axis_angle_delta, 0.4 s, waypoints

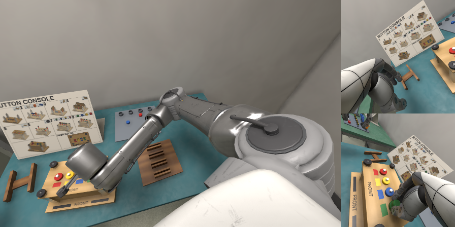R 488 69 946, 1 1 -100, 97 26 1, 14, tips 16 33 134, 27 61 137, 7 65 135, -11 46 61. L 565 402 993, 0 0 -100, -97 26 0, 44, tips 14 -20 134, 25 -80 135, 6 -81 135, -10 -43 71. Base. Head -38 47. Camera 117 -47 1516, 53 -42 -73, -62 -79 0

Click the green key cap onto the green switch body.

right position: 0.0 -0.1 -0.7; rotation: -0.67 0.74 0.01 0.3; gripper: 0.0; thumb: 0.0 1.2 -0.4; index: -0.2 -0.8 -0.2; middle: 0.0 -0.4 -0.2; ring: 0.0 0.0 0.0
left position: 0.1 0.0 0.0; thumb: 0.0 0.0 0.0; ring: 0.0 0.0 0.0
base: 0.0 0.0 0.0
head: 0.1 0.0
